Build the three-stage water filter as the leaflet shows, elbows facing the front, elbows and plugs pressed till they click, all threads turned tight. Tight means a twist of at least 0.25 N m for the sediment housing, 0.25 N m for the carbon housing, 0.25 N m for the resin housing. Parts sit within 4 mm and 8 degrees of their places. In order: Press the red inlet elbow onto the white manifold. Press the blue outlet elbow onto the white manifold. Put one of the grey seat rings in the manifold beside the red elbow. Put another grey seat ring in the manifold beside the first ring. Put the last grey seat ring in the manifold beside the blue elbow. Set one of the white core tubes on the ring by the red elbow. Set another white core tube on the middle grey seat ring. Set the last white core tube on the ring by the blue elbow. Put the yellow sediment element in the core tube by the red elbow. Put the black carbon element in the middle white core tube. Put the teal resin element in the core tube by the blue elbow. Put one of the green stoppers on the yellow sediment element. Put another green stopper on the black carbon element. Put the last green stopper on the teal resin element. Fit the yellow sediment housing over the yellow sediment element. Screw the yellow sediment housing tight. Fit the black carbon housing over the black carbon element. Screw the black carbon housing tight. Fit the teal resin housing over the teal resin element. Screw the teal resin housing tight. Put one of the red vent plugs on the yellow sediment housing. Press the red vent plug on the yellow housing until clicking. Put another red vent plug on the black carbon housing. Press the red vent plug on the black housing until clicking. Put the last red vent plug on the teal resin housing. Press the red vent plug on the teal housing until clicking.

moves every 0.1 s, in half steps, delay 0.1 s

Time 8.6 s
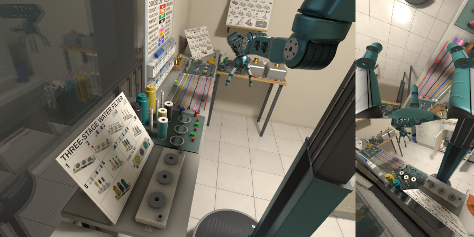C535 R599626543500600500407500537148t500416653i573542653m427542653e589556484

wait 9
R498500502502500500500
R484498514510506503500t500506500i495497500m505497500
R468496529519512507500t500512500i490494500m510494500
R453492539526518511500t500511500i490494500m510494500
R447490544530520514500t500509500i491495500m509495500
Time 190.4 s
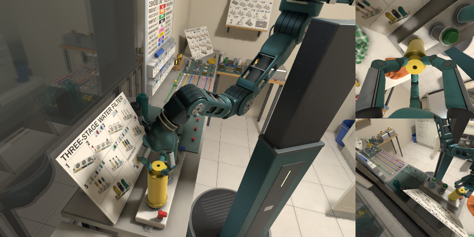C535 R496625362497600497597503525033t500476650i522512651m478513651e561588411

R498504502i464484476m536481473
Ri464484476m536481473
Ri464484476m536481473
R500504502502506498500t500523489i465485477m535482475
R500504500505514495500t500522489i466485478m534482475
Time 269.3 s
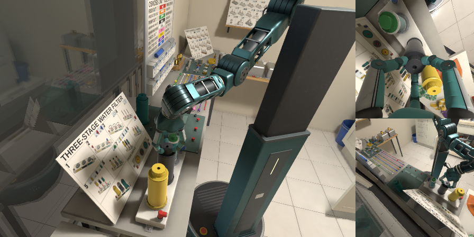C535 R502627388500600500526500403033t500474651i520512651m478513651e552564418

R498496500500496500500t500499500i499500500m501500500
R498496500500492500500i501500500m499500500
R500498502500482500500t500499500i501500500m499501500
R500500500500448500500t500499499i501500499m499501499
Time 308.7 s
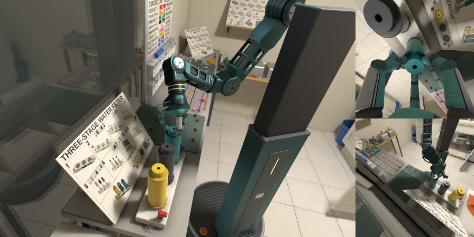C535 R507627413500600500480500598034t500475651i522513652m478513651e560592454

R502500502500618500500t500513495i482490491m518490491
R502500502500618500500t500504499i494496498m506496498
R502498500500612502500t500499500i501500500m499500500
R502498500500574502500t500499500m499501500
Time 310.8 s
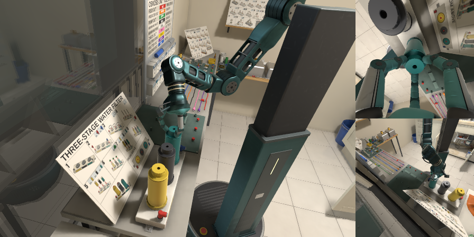C535 R507627413500600500460500592040t500472652i525514652m475515652e558591454

R500500502502592500500t500511496i487493495m513492495
R502500502500614500500t500521490i476486486m525486486
R500500500500618500500t500519491i478487488m521488488
R500500500500618500500t500506498i493496497m505497498
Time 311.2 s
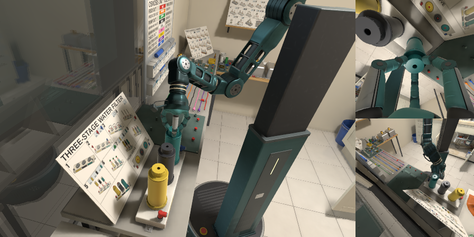C535 R508627413500600501500499600036t500473652i523513652m478513651e565595455

R500498502500610502500t500498501i502501501m496502501
R500498502498568502500t500497501i503501501m496502501
R500500500500516502500t500497500i503502500m496502500
R500502500500454500500t500497500i503502500m496502501
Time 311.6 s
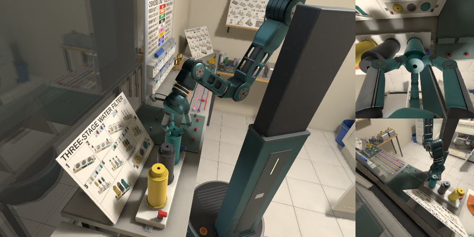C535 R507627413500600500572500569039t500471653i524514652m476514652e572598455

R500502500500408500500t500496500i503502500
R498500502500386500500
R500498500500382500500t500504499i498499500m502499500
R500498500500382498500t500506499i496498500m504498500
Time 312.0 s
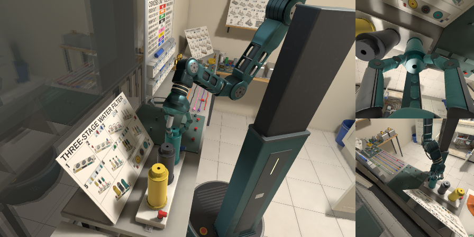C535 R508627413500600500539500592046t500468653i527516652m473516652e568596456

R500498498498390498500t500506500
R498500498498432500500t500501500i499499500m501499500
R498500500500486500500t500510497i487493495m513493495
R500500502500548500500t500519491i475486487m525486487
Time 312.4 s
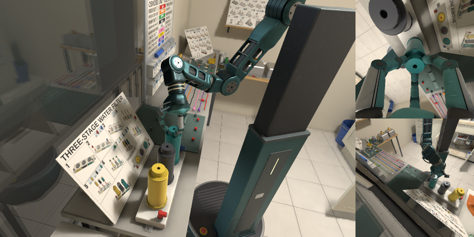C535 R507627413500600500460500592039t500473653i525514652m476514652e558591454

R502500502500592500500t500520491m524486487
R502500500500614500500t500517492i479488489m522487488
R502500500500618500500t500514495i484490492m517490492
R502500500502618500500t500505499i494497498m506497498
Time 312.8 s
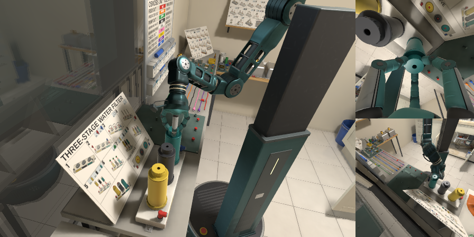C535 R507627413500600500510500599034t500475652i522513652m478513652e565595455

R502500500500610502500t500499500i501500500m499500500
R502500500500570502500t500499500m499501500
R500500500500516502500t500498500i501501500m499501500
R500500500502454500500t500498500i501501500m498501500
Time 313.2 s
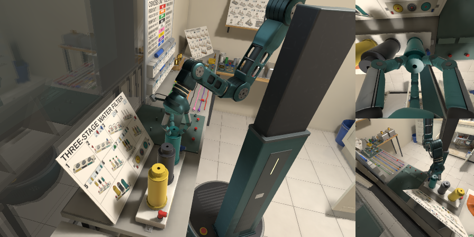C535 R508627413500600499572501569038t500473652i524514652m477514652e572598455

R500500500502410500500t500496500i503502500m497502500
R498500500500388500500t500496499
R498500500500382500500t500499500i501500500m503499500
R498500500500382500500t500507499i492496498m508495498
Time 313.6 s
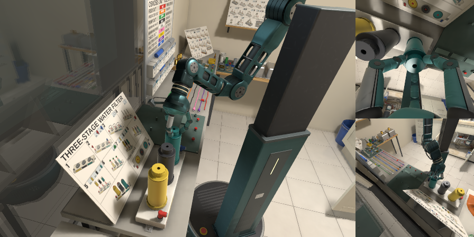C535 R508627413500600501530499595044t500469652i526515652m474515652e567596456

R500500498498390500500t500518494i479488490m521488490
R500498498498432498500t500502500i497499500m501499500
R500498500500486498500t500503499i493496498m507496498
R500498500500546500500t500514495i480489491m520488490
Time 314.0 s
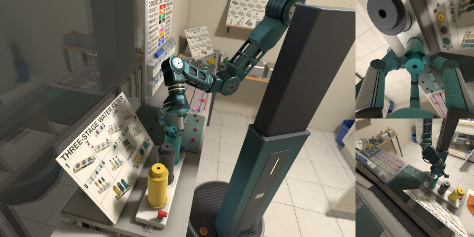C535 R508627413500600500463500593035t500474651i523513651m479512651e558591454

R502500500500592500500t500525488i468482480m532481479
R502500500500614500500t500526487i467481478m534481477
R502500500500618500500t500525487i468482479
R502500500500618502500t500524488i469483480m532482479
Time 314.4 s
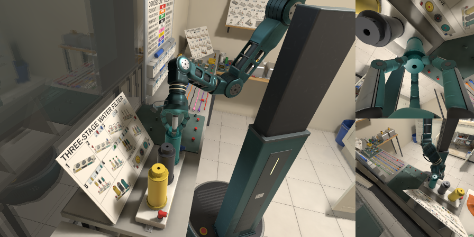C535 R507627413501600500501500600034t500474651i522513651m479512652e565595455

R502500500500612502500t500523489i470483481m531482479
R502498500500572502500i470483481
R500498498500530502500
Rt500523489i471484482m529483481
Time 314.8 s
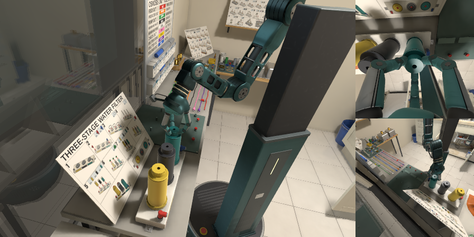C535 R508627413501600500572500569033t500474651i522513651m480512651e572598455

hold
R498500500500500500500t500523489i472484483m528484482
hold
hold
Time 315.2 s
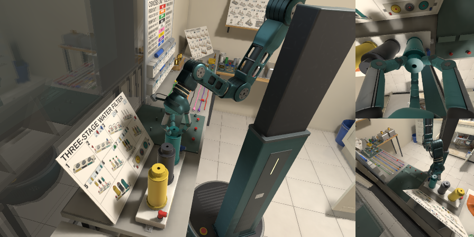C535 R508627413500600500573500568033t500474651i522513651m480512651e572598455

hold
R500500500500500500500
hold
hold
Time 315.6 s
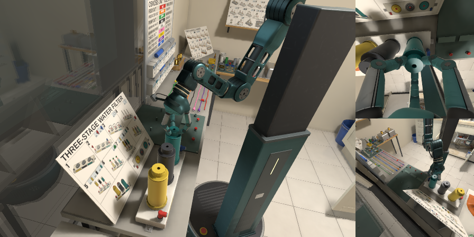C535 R508627413500600499573500569033t500473651i522513651m480511651e572598455

hold
Rt500522490i473485484m526484483
R498500500t500511496i486492494m513492494
R498498498t500499500i500500501m500500501
R498498498502498500500i501500500m499500500
R498500498500488500500t500499500i501501500m499501500
R498502498500450500500t500499500i501501499m499501499
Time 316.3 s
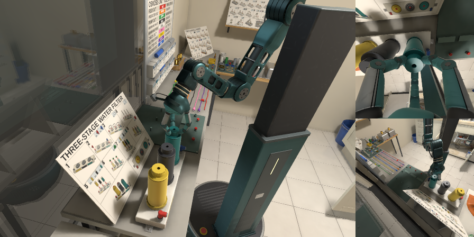C535 R508627413500600500572500569037t500471652i523513652m478512653e572598455

R498502500500412500500t500497500i502501499m498501499
R498500500500390500500t500496499i502501499m498501499
R498498502500384500500t500502501i499499501m498501501
R498498500500384500500t500505501m498501501
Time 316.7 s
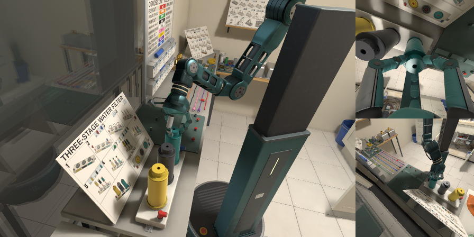C535 R508627413500600500529499596042t500469652i525515651m476514652e567596456

R500500500498392500500t500509501
R500500498498430498500t500502500i496498500
Rt500499500i495497500
R500500502500502500500t500511496i486492494m513492495
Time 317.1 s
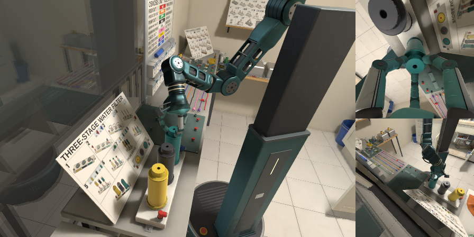C535 R507627413500600500460500592039t500473653i524514653m475515652e558591454

R502500502500516500500t500520491i477486487m524486488
R502500502502552500500m522487489
R502500502502592500500t500521490i475486485m523487487
R501500504500614500500t500523489i472484483m526485485
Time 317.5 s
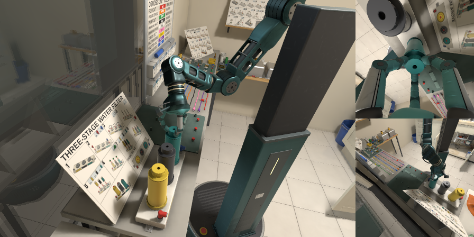C535 R507627413500600500465500594034t500475652i522512652m477513652e560592454

R505500503500620500500t500525488i471483481m530483482
R506500503500622500500t500526486i468481478m534481478
R504500499500616502500
R498502500500578502500t500528485m530483480
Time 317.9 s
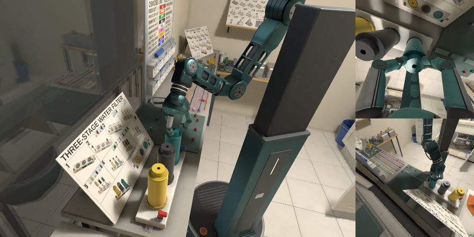C535 R508627413501600500548499588033t500475652i522512652m479512651e569597455

Rm526485483
hold
Rt500526486i464478474m530484481
Rt500520491i472484484m524487487
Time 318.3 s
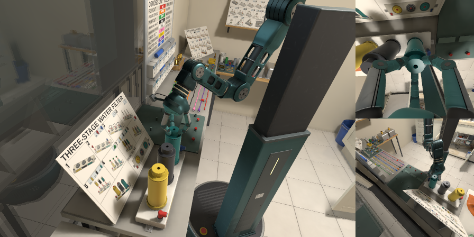C535 R507627413500600500573500569033t500477651i522513652m478513651e572598455

Rt500507497i490494496m509495496
R505502503500500500500t500499500i501500500m501500500
R503502504500496500500t500499500i501501500m499500500
R503502504500486500500t500499500i502501500
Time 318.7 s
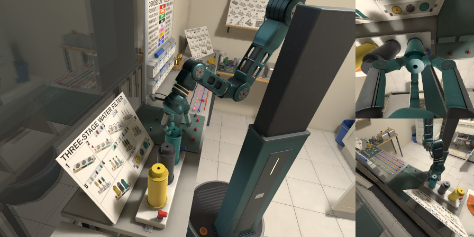C535 R507627413500600500573500568035t500475652i523513653m477513651e572598455

R502502502500452500500t500499500i502501500m499501500
R502502502500412500500t500496500i505503500m496502500
R500500500500388500500t500495500i504502500m495503501
R498498500500384500500t500499500i497498500m500500501
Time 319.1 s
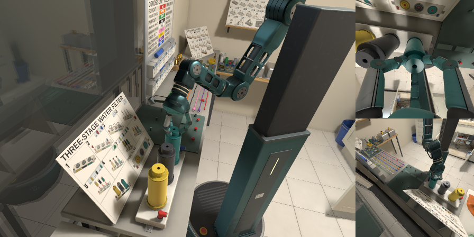C535 R508627413500600500547500588041t500471652i526515653m476514651e570597456

R498498500500384500500t500499500m504498501
R498498500498392498500t500499501m508495501
R500498498498432498500t500499500i495497500m504498500
Ri499500500
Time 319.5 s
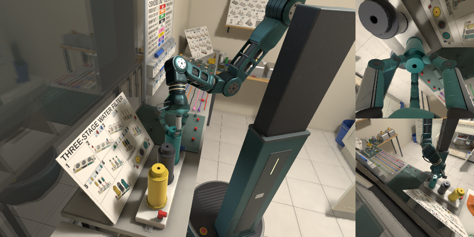C535 R508627414500600500469500595041t500469652i524514653m477514653e560592454

R500500498500500500500t500508498i491495496m509495496
R500500498500514500500t500517494i479488489m521488489
R500500498500552500500t500526488i468481479m532482479
R500500498500592500500t500525488i466480477m534480476
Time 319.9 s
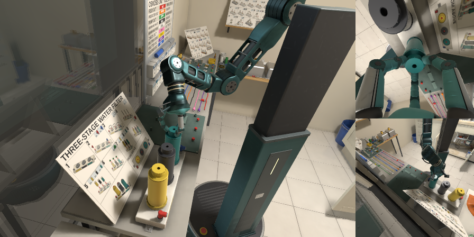C535 R507627414500600500462500592035t500473651i522513652m478513652e558591454

R500500500500614500500
R500500502500618500500t500523488
R506500499500620500500i468482478
R501500496500614502500t500525488i470483479m532482478
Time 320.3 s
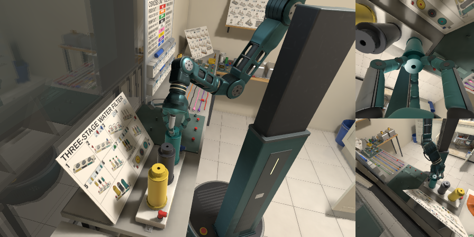C535 R507627414501600500530500595032t500473651i520511651m479512651e567596456

R497500492500576502500i472484481m531482479
R496500499500536502500t500527487i467481478m529483480
R500502498m532481479
hold
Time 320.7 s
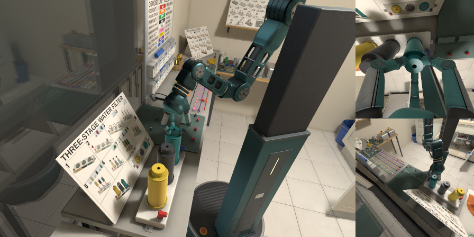C535 R507627413500600500573500568033t500474651i521512651m479512651e572598455

Rt500518492i475485485m526485485
R502502498502500500500t500506498i491495496m510494496
R502500500502496500500t500499500i501500500m500500501
R502502500500496500500t500499500i501501500m499500500
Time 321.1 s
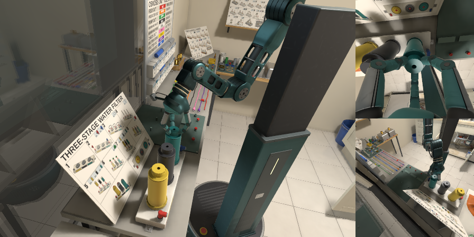C535 R507627414500600500573500568034t500474651i521512651m478513652e572598455

R502502502500494500500t500498500i501501500m499500500
R502500502500486500500t500498500i501501500m499501499
R502496502500476500500t500494500i506503500m495503500
R500490500500470500500t500493501i507504500m494504500
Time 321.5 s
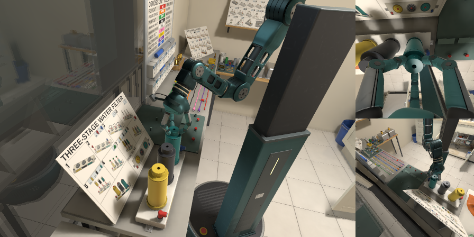C535 R507627414500600500569500573039t500471651i523513652m476514652e572598455

R500482500500470500500t500493501
R498478500500480500500t500497501
R500476500t500500501
R500472500
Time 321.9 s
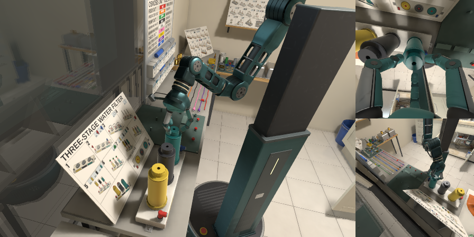C535 R507624414500600500554500584053t500464652i530517652m470517652e569597455

R500470500t500501500
R500478500
hold
hold
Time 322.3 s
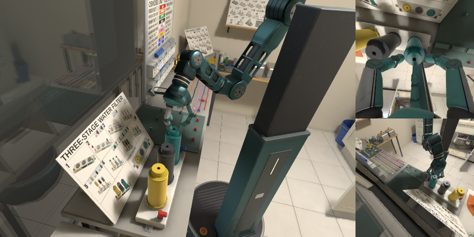C535 R507619414500600499554500584053t500465653i530517652m470517652e567596454

hold
Rt500498501i502501501m498501501
Rt500486504i513507504m487507504
Rt500468504i528516504m472516504
Rt500460500i537521500m463521500
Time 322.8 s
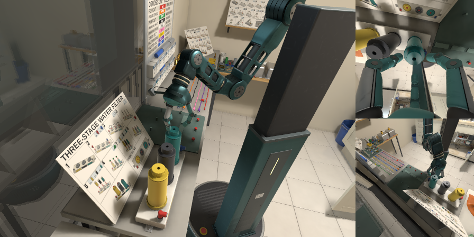C535 R507619414500600500554500584069t500457655i537521655m463521655e567596454

Rt500465496i531518496m469518496
Ri519511496
hold
Rm497502499
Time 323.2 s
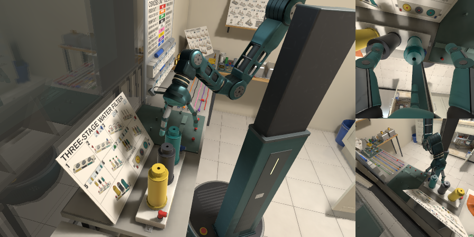C535 R507619414500600500554500584148t500417653i572541653m429541653e567596454

hold
hold
hold
R500492502500498500500t500508500i495497500m506497500
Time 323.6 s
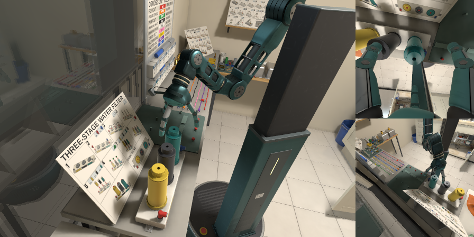C535 R507619414500600500554500584148t500416652i573542653m427542652e567596454

R502486502t500513500i490494500m510494500
R503480506500498500500t500512500i490494500m510494500
R508480511500496500500t500508500i491495500m510494500
R513484518500492500500t500505500i491495500m510494500
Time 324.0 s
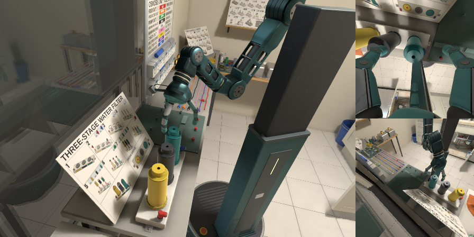C535 R508616414500600500553500585131t500427653i564537653m436537653e566595454

R518490526500488500500t500504500i491495500m510494500
R520496532500486500500t500505500i491495500m510494500
R523502535502484500500t500507500i491495500m510494500
R525510539502482500500t500508500i491495500m510494500
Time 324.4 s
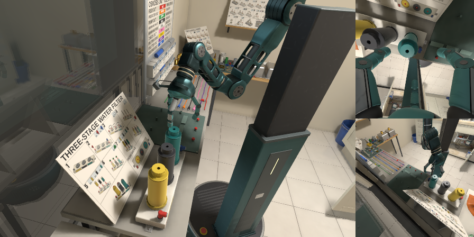C535 R511614420500600499545501589107t500434653i553531653m449529653e567596456

R528516541500482500500t500508500i491495500m510494500
R526518543500482498500t500508500i490494500m510494497
R526520543500482498500t500508500i490494496m510494492
R528522541500484500500t500508500i490494492m510494488
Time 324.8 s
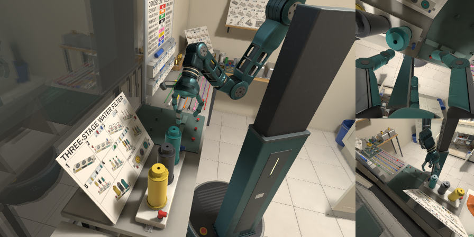C535 R517617428500600500533500594082t500444653i542524653m461522651e572599461

R528522541500484500500t500509500i490494487m511494487
R528524541502484500500t500512494i490494487m510494491
R526524541502484500500t500512490i490494491m509495495
R525526539500486500500t500512487i491495496m508496499
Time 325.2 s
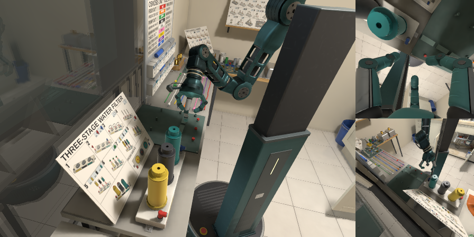C535 R522622437500600500522500598053t500457650i528516639m475515637e578602466

R523528537500486498500t500511489i492495499
R523534535500488498500t500510493i495497500m503498500
R523536533500488500500t500507497
R520538532500490500500t500505499
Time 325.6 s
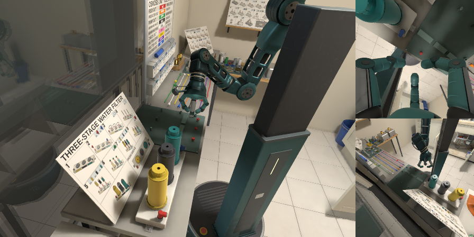C535 R527628444500600500513500599033t500471637i520511637m481511637e585603469

R520540528502490500500t500505500
R518544526502492500500t500502501
R515546524500494500500t500503500
R513548520500494500500
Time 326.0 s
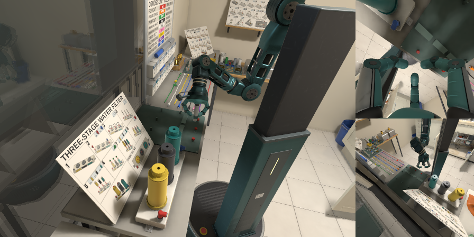C535 R531636450500600500506500600029t500476637i519511637m481511637e592605471

R511550519
R510550515500496500500
R510550513500496500500
R508550511
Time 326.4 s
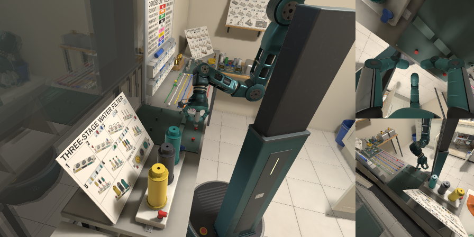C535 R533647453500600500503500600028t500478637i519511637m481511637e597605472

R505552509500498500500
R505550507500498500500
R503548506
R503542504
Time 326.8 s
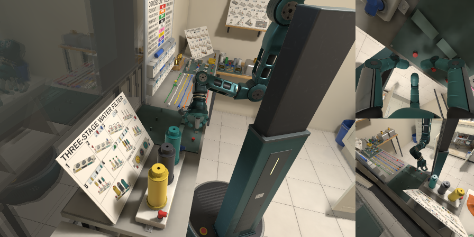C535 R535657455500600500501500600028t500478637i519511637m481511637e600605472

R502538502
R502532502
R500528502500498500500
R500522502
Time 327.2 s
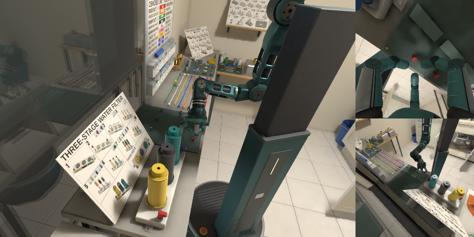C535 R535665456500600500501500600028t500478637i519511637m481511637e601605472

R500518500
R500510500
hold
hold
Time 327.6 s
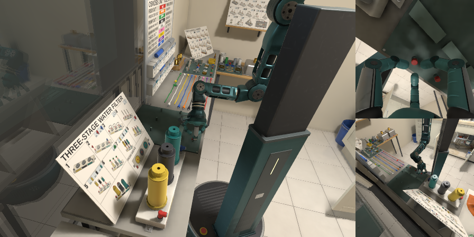C535 R535668456500600500500500600028t500478637i519511637m481511637e601605472

hold
hold
hold
R498500498
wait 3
R500514500
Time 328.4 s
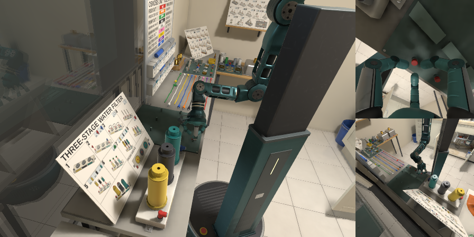C535 R535668456500600500500500600028t500478637i519511637m481511637e600605472

R500528500
R500534500
R500528500
R500516500
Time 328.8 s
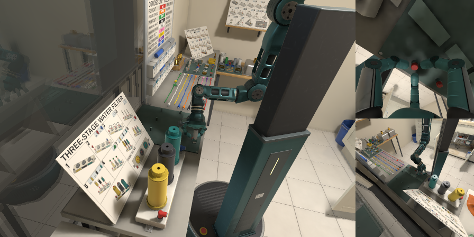C535 R535672456501600500500500600028t500478637i519511637m481511637e600605472

hold
hold
R502500500t500502500i497498500m503498500
Rt500508500i495497500m505497500
Rt500510500
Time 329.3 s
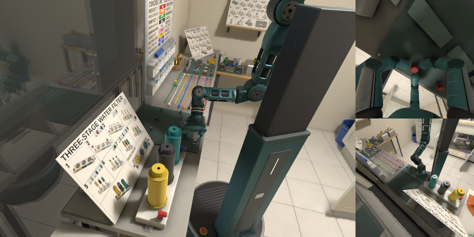C535 R535674455500600500500500600025t500479637i518510637m482510637e600605472

Rt500504500i495497500m505497500
Rt500503500i495497500m505497500
Rt500499499i497498498m503499498
Rt500502497i495497495m504497495
